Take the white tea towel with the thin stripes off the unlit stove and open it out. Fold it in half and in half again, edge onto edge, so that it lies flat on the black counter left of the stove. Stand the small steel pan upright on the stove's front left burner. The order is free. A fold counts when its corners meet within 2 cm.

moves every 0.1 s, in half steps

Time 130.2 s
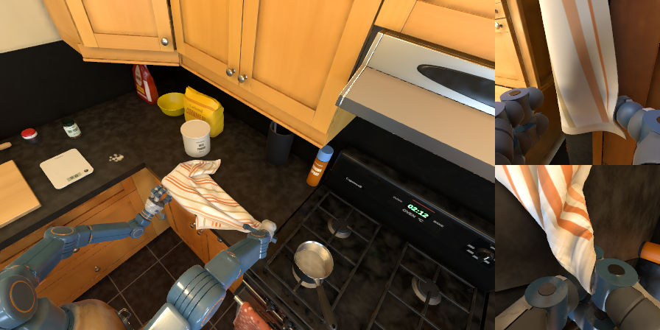C548 R535729363532571563533429563000t500504610i523499615m480496613e479645279 L414748417558458569528591532060t500542616i515460617m485460617e343719338

L497498497t500497500i500503500m500503500
L493498494499500503500t500491500i500508500m500508500
L492498493497498503500t500488500i500512500m500512500
L491498491t500488500i500512500m500512500
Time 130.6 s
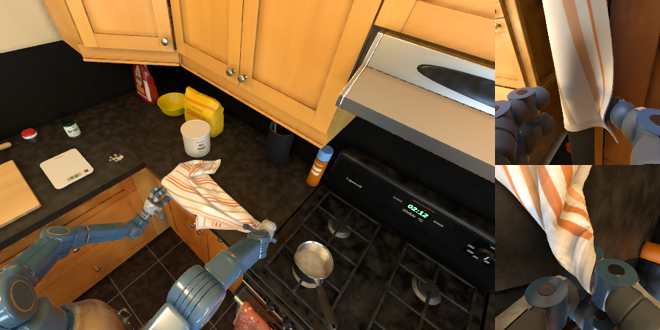C548 R535729363532571563533429563000t500504610i523499615m480496613e479645279 L412748416558459570526591531044t500533616i515467617m485467617e340719337

L491500491498500501500t500487500i500512500m500512500
L494500492496500502500t500493500i500512500m500512500
L494498492497498503500t500494500i500505500m500505500
L492498493t500496500i500505500m500506500
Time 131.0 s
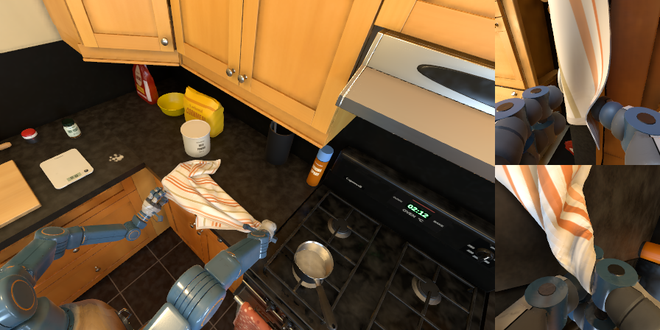C548 R535729363532571563533429563000t500504610i523499615m480496613e479645279 L411748414558461572524592530025t500524616i515477618m485477618e336718336

L492498493498500501500t500494498i500504499m500504499
L492498493496500502500t500498500i500503500m500503500
L492498493496498502500
L492498493499498503500
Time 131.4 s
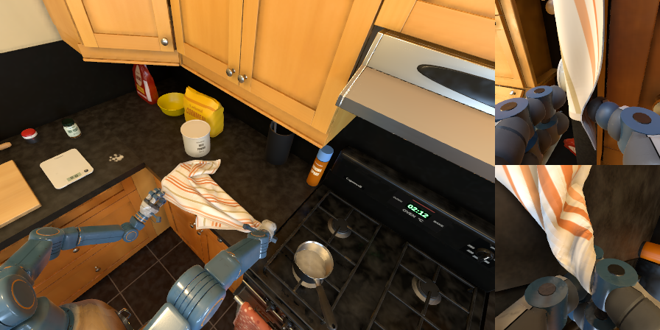C548 R535729363532571563533429563000t500504610i523499615m480496613e479645279 L409748413558464573523593528018t500521616i515480618m485480618e333717335

L492498493499498503500
L492500493
L496498495498500501500
hold
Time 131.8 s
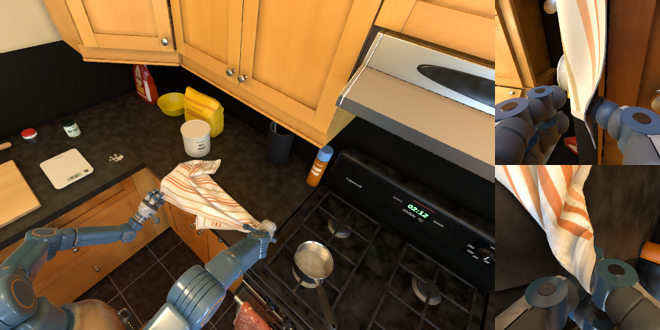C548 R535729363532571563533429563000t500504610i523499615m480496613e479645279 L408748412558466574521594527018t500521616i515480618m485480618e330716335

hold
hold
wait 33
L498502501t500497500i500503500m500503500
L499506503t500494500i500505500m500506500
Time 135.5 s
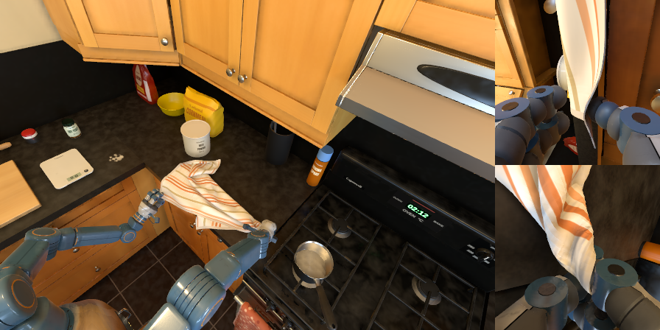C548 R535729363532571563533429563000t500504610i523499615m480496613e479645279 L408748412558466574521594527016t500520616i515481618m485481618e330716335

L501506502i500506500
L501506502t500494500i500507502m500507502
Lt500494499i500507502m500507502
Lt500494499i500508500m500508500
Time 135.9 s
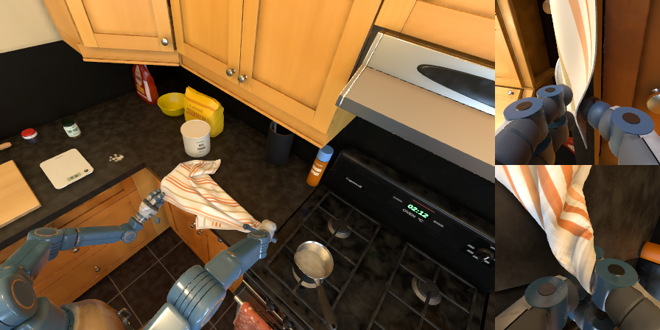C548 R535729363532571563533429563000t500504610i523499615m480496613e479645279 L408749412558465574521594527005t500514616i515486620m485486621e332717335

Lt500494499i500508498m500508498
Lt500495500
Lt500495500
L500498500t500495500
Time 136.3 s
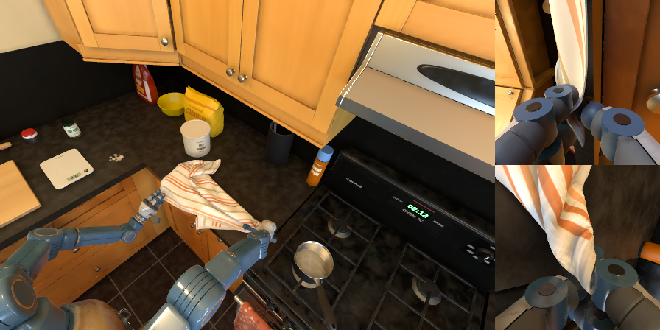C548 R535729363532571563533429563000t500504610i523499615m480496613e479645279 L408749412558466574521594527000t500508617i515492619m485492620e332717335

R497494497503502507500 L500492500496500502500e489500496
R493486494507504515500 L499486503495498504500t500499499
R488478492510506522500 L498478505492498506500i500499501
R486474493511508528500 L498474505490498507500t500491495i500505498m501506498
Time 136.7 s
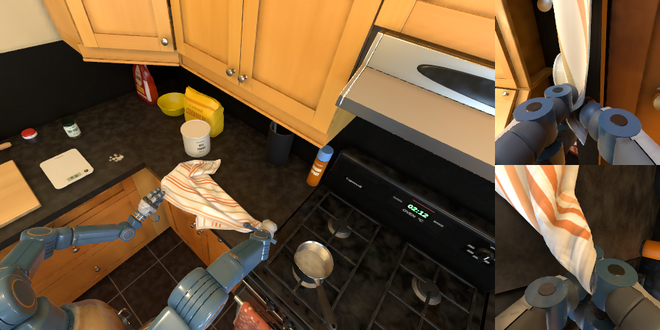C548 R533726362526571566544431557000t500504610i523499615m480496613e480643277 L408746413558471576518596522000t500508617i516491620m484492620e328715334

R485474491512510532500 L498472505489498509500t500484489i499511494m501511494
R485474491512510532500 L501470506489500509500t500479484i499517490m501517490
R486474489512510532500 L500470504488500508500
R485472491512510532500 L500470504488498508500
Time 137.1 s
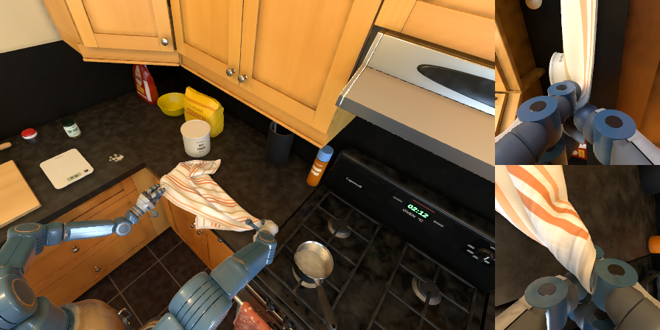C548 R530720360514569571564439547000t500504610i523499615m480496613e482638273 L408739415559482579511598514000t500502614i520495618m480496618e322709335

R485472491513510534500e506484484 L499470507489498509500t500484487i496517489m504515490
R485474491513510534500 L500470509489498509500
R485476491512510532500 L500472509487498510500i494513491
R482480490512510532500 L500470509487498510500
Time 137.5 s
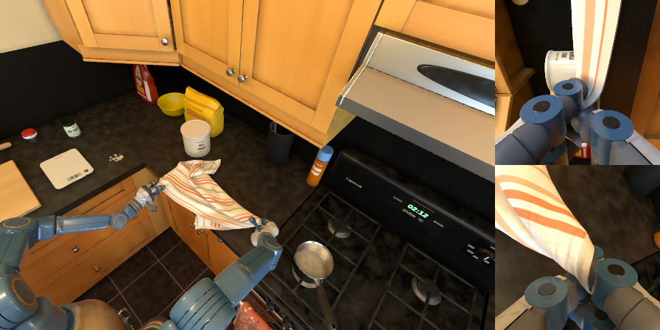C548 R527715359503564576581454536000t500504610i523499614m480496613e484635270 L408733416559494581504600505000t500500613i523500615m478498616e318702336

R482482490513508534500 L502472510488498508500e490462511
R482486489513508534500 L503474512488500508500e496460515
R482488489514510531500 L502474514489500509500i492508494e498450521
R480492490512510532500 L502474514489498509500e501446522
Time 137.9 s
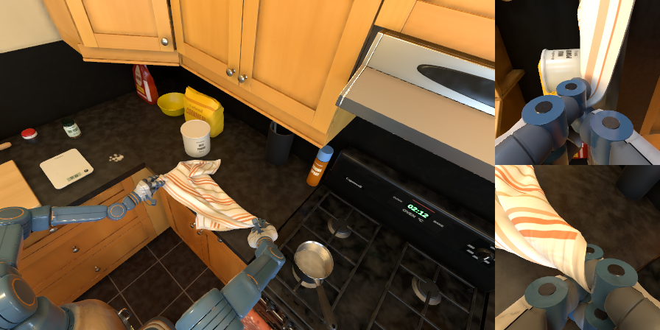C548 R524712357495557582591470527000t500504610i523499614m480496613e488633264 L408728419558504581498600497000t500499613i523502613m478498616e316693340

R480496490504508533500 L503474516488498508500
R480498490496504535500 L504476518490498507500
R480502490492502535500 L505480520492498506500
R480504490492504535500 L503480521492498506500
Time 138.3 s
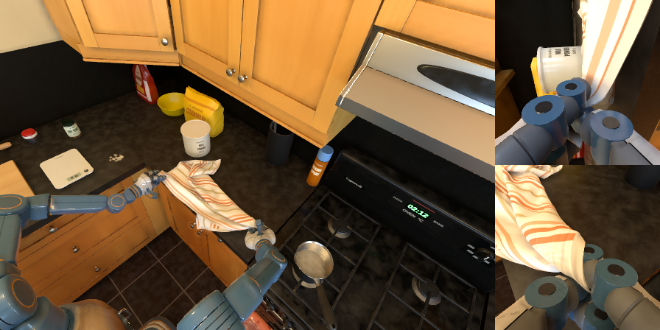C548 R519712354482555582597498522000t500504610i523499614m480496613e489633264 L410722424557514581492599488000t500499613i523502613m478498616e318682344

R479506488492504535500 L504478522492498506500
R479508488492502535500 L504478522492498506500
R477512489490502535500 L506480523492498506500
R477514489490502535500 L505482524491498504500
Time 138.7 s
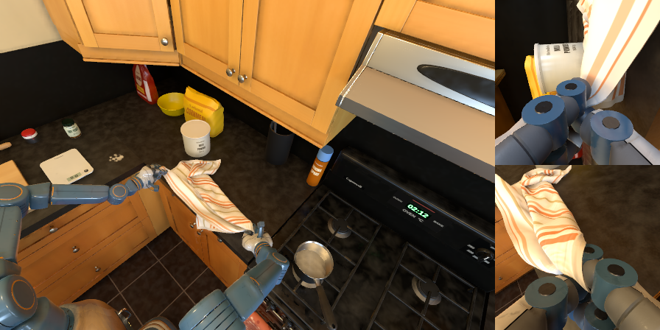C548 R514714352469554578595526519000t500504610i523499614m480496613e489636265 L411718429555522581488598482000t500499613i523502613m478498616e322671348

R477516489492502535500 L505482526492498506500
R476518487492502535500 L507484525492498506500
R476518487492502535500 L506482528492498506500
R475518489492502535500 L506482528492498506500
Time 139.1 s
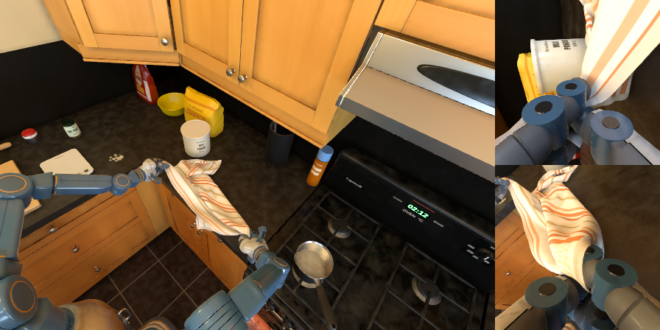C548 R509718349457549575584552515000t500504610i523499614m480496613e491640265 L412714435552529580484596475000t500499613i523502613m478498616e328663351

R475518489492504535500 L505482526492498506500
R476518487490504535500 L505482526492498506500
R474518488492502535500 L506482528492500506500
R475518489492502535500 L508484527491500504500
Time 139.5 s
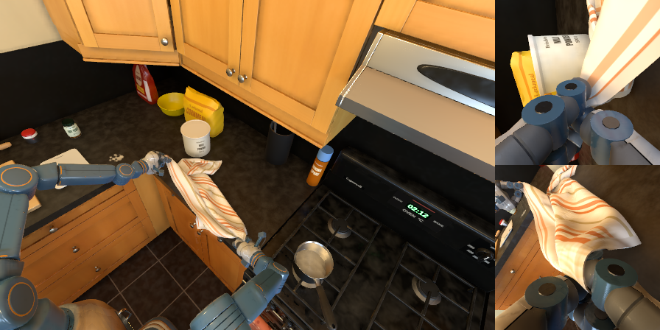C548 R503723346446542573568573508000t500504610i523499614m480496613e493646266 L414711441550537578480593469000t500499613i523503613m478498616e335654353

R477516489493502532500e503526505 L506486523491498504500
R480514490493502528500 L505486520494498505500
R486510493496502520500 L502486514495498504500
R491506495497500512500 L500490509
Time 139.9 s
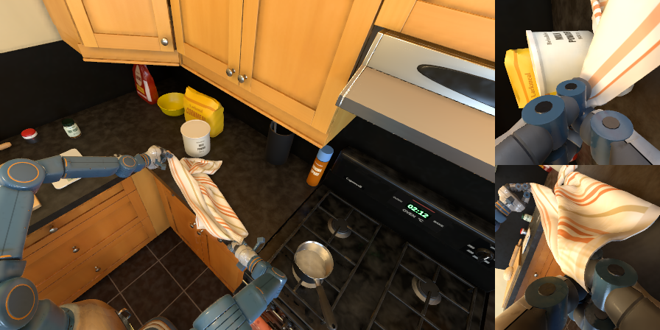C548 R500726345440534573553585504000t500504610i523499614m480496613e494651266 L415708445548542577478591465000t500499613i523503613m478498616e342648354

hold
hold
L500500500
hold
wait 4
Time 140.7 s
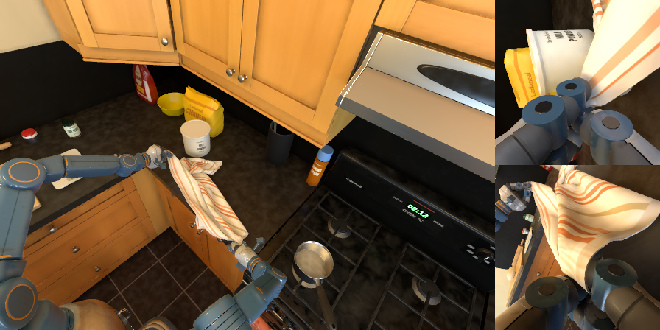C548 R499726345440534572552585503000t500504610i523499614m480496613e494652266 L415708446548542577478591465000t500499613i523503613m478498616e343648354

R499496498i494491494m504493495
R499494498t500501497i494497498m504500499
R500492500t500486504i493514504m504517505
R500492500t500469506i493529504m504534506
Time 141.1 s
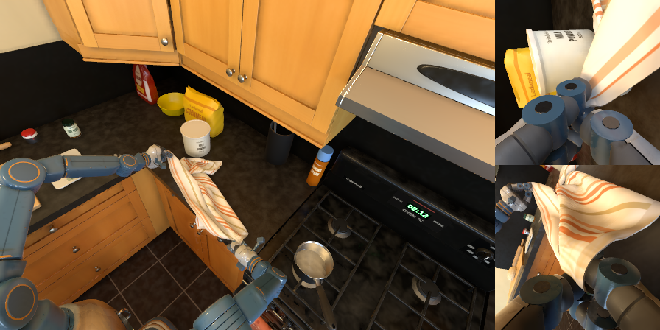C548 R499725345440534572552585503000t500499611i522501614m480500615e494651266 L415708446548542577478591465000t500499613i523503613m478498616e343648354

R500492500t500463506i493533505m504533505
R500492496t500468502i494530501m502526502
R509486476t500482500i497518500m502516499
R517482457500502500500t500493500i499509500
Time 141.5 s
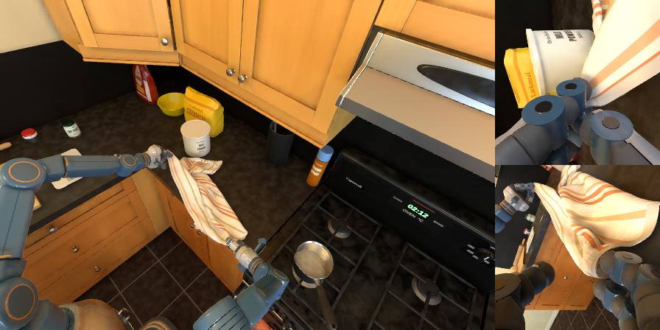C548 R501722341440534572552585503042t500466616i515531617m484529618e494649265 L415708446548542577478591465000t500499613i523503613m478498616e343648354

R516484444501506502500i500503500
R505490445500510504500
R492496459499520507500m500502500
R483502477499530512500
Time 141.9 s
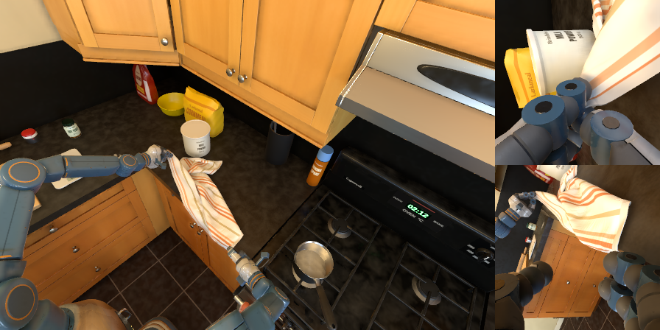C548 R501720331448532579549587497045t500465616i515533617m485532617e497641257 L415708446548542577478591465000t500499613i523503613m478498616e343648354

R475508485499532512500
R473512484499532512500
R469512486500532513500e502484486
R469512486499534512500
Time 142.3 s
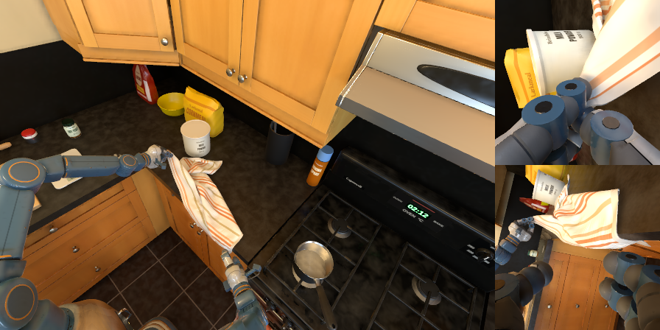C548 R496723329464529589539591486045t500465616i515533617m485533617e498637253 L415708446548542577478591465000t500499613i523503613m478498616e343648354

R470514487499534512500
R471516489500532513500
R472518493500532513500
R473520495501534513500
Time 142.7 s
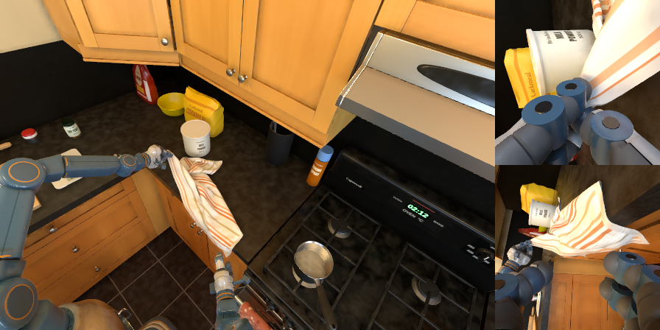C548 R489727326488527596523594477045t500465616i515533617m485533617e499638251 L415708446548542577478591465000t500499613i523503613m478498616e343648354

R476522496503534512500
R479526498505534511500
R480528500507534510500
R481530502504532509500
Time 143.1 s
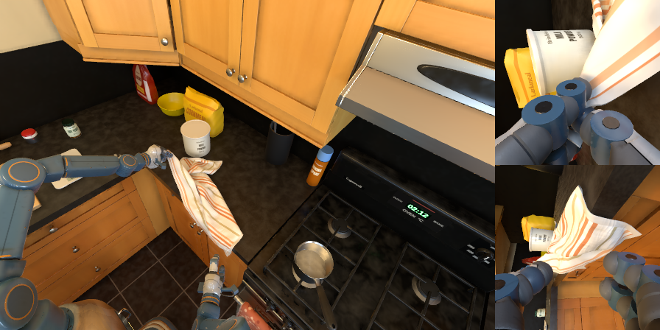C548 R484733326511523597509597476045t500465616i515533617m485533617e500647255 L415708446548542577478591465000t500499613i523503613m478498616e343648354

R483530501505532511500
R481530502507534510500
R483528501504532509500
R486526502504530509500
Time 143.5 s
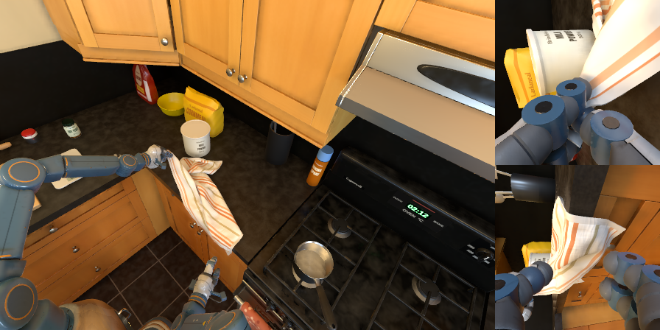C548 R480739326532521592496598479045t500465616i515533617m485533617e499660261 L415708446548542577478591465000t500499613i523503613m478498616e343648354

R487520501505522506500
R491512500503514505500
R496506500501508502500
hold
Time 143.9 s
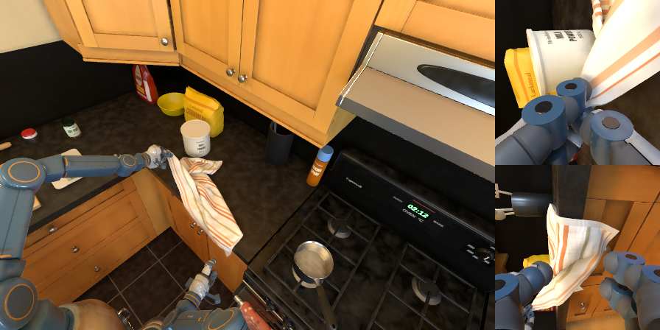C548 R478742327541521589492598481045t500465616i515533617m485533617e498667263 L415708446548542577478591465000t500499613i523503613m478498616e343648354

hold
hold
R503508505507502497500t500497500i500504500m500504500e504528494
R506520513516504492500t500493500i500508500m500508500e505566487
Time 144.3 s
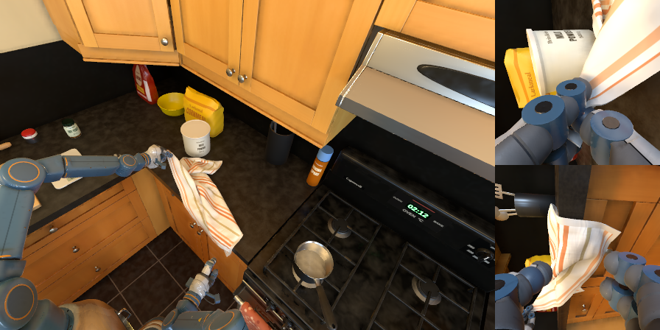C548 R479744328542517589493599485048t500464616i515534617m485535617e498670263 L415708446548542577478591465000t500499613i523503613m478498616e343648354

R508534518523508487500i500507500m500507500e497594488
R509540520526510486500e486608489
R509544520530510484500e478616481
R510544522531510481500e469618477
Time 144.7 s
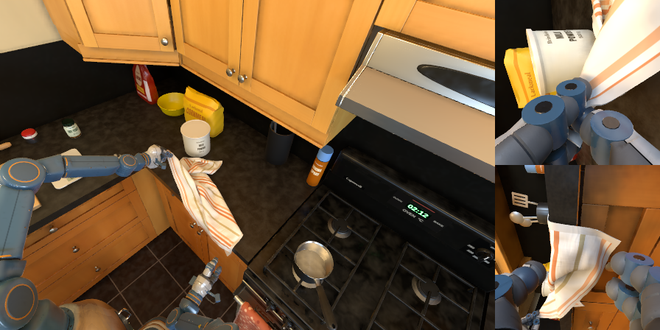C548 R481753332549493587504600506059t500459616i515540618m485540617e496693260 L415708446548542577478591465000t500499613i523503613m478498616e343648354

R510544522531510481500e455610483
R510544522530510484500e443594500
R510536522525508486500
R510528522519506489500
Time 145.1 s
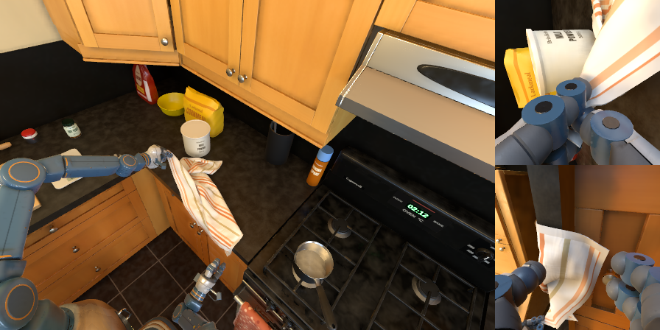C548 R483761337552471580516596524059t500458616i515540617m485540617e484714259 L415708446548542577478591465000t500499613i523503613m478498616e343648354

R516516526510504493500
R522508529
R528502533
R526500532
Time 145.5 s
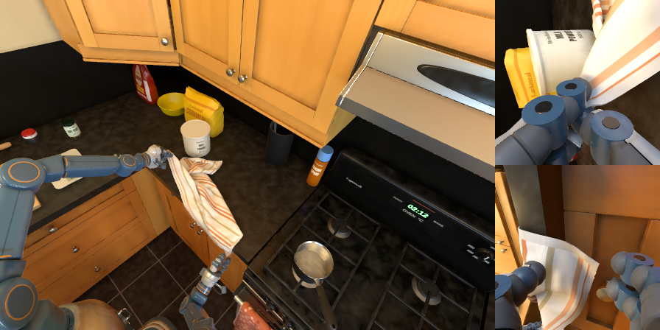C548 R489763344553466578520594528059t500458616i515540617m485540617e478718262 L415708446548542577478591465000t500499613i523503613m478498616e343648354

R521490526
R515478517
R509468509
R502466504
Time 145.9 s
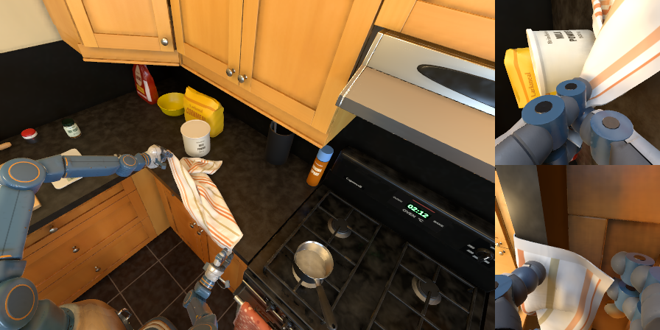C548 R492758348553466578519594528059t500458616i515540617m485540617e479715263 L415708446548542577478591465000t500499613i523503613m478498616e343648354

R500466500
R499468498
R499480498502500499500
hold
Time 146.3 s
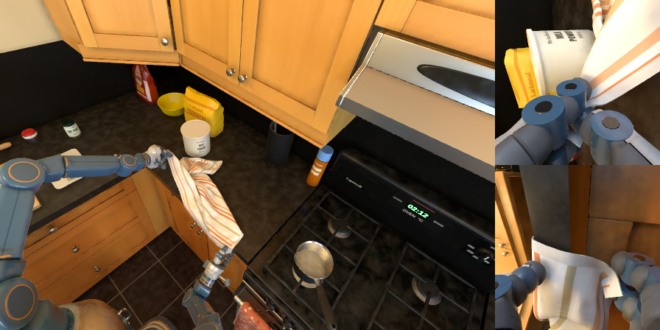C548 R492753348553466578519594528059t500458616i515540617m485540617e484711263 L415708446548542577478591465000t500499613i523503613m478498616e343648354

hold
hold
hold
R497494493496500502500t500502500i500498500m500498500
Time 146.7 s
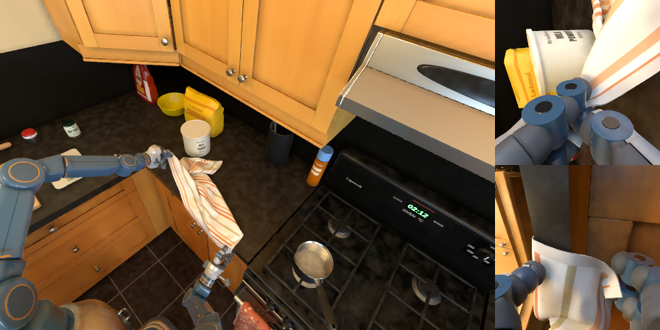C548 R491753348553466578519594528059t500458616i515540617m485540617e483711263 L415708446548542577478591465000t500499613i523503613m478498616e343648354

R494490487495500504500t500508500i500493500m500493500
R491492484497500503500t500512500i500488500m500488500e513484499
R487498486498500501500t500513500i500488500m500488500
R487500486t500513500i500487500m500488500
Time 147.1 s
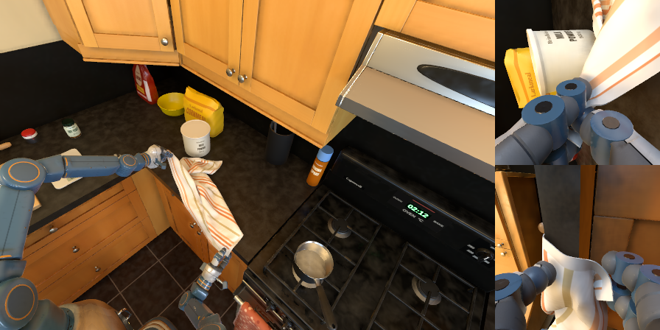C548 R489752344554469579518595526037t500470616i515530618m485530618e486708262 L415708446548542577478591465000t500499613i523503613m478498616e343648354

R489500485t500507500i500488500m500488500
R486498484t500506500i500494500m500494500
R486498484t500505499i500494499m500494499
R487496486498500501500t500508496i500494497m500494497
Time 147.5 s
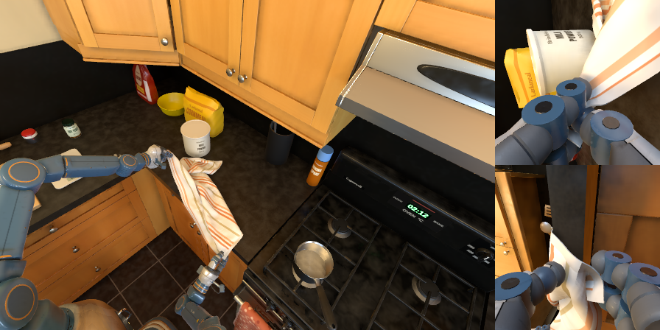C548 R486752341554469579517595525021t500478616i515521618m485522617e487708261 L415708446548542577478591465000t500499613i523503613m478498616e343648354

R487494486496500502500t500514493i500489495m500489495
R489492485497500503500t500514492i500488494m500489494
R487492486497500503500t500508496i500493497m500493497
R488490488496500502500t500502499i500497499m500498499
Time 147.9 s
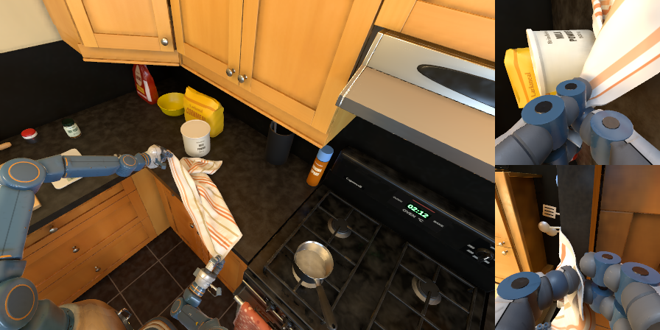C548 R483750338554473579515596523000t500490609i515511613m485512613e489706259 L415708446548542577478591465000t500499613i523503613m478498616e343648354

R488490488496500502500t500497503i500501502m500501502
Rt500495504i500503503m500503503
Rt500495504i500504503m500504503
R500498500
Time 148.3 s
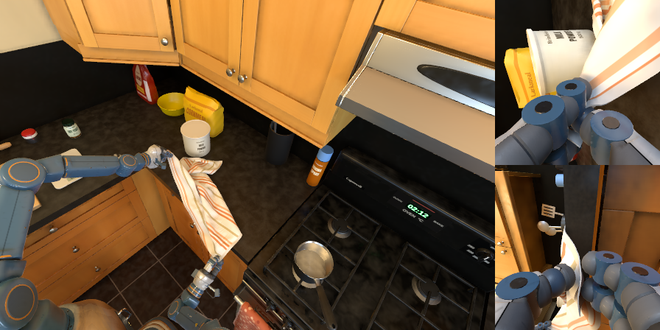C548 R482749337555474580515597521005t500486613i515513615m485514615e490705259 L415708446548542577478591465000t500499613i523503613m478498616e343648354

Rt500492503i500506502m500505502
hold
Rt500495502
hold
hold
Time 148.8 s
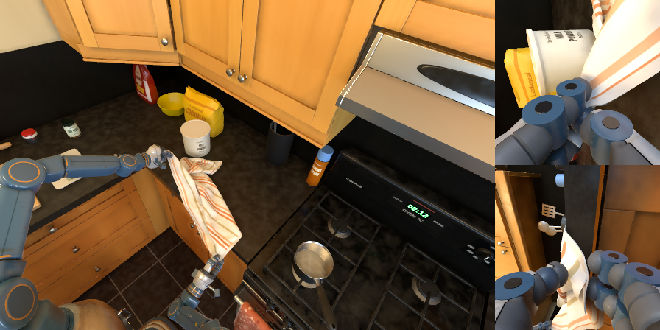C548 R482749337554474580515597521017t500479616i515519617m485519617e490705259 L415708446548542577478591465000t500499613i523503613m478498616e343648354

hold
Rt500505500i500495500m500496500
hold
Rt500506500i500495500m500496500
Rt500506500i500493503m500495501
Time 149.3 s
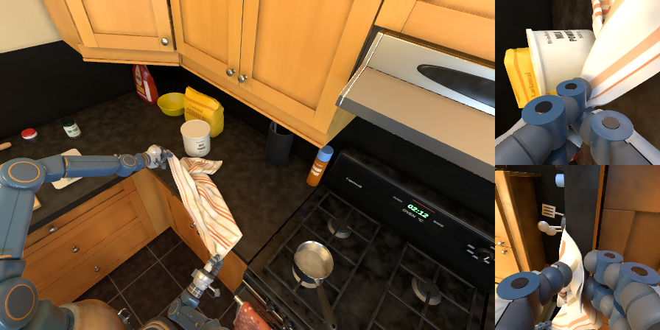C548 R482749337554474580515597521008t500484616i515515618m485516617e490705259 L415708446548542577478591465000t500499613i523503613m478498616e343648354

Rt500506500i500493502m500494503
Rt500506499i500492499m500493502
Rt500506500i500492498m500492500
Rt500506500m500493498
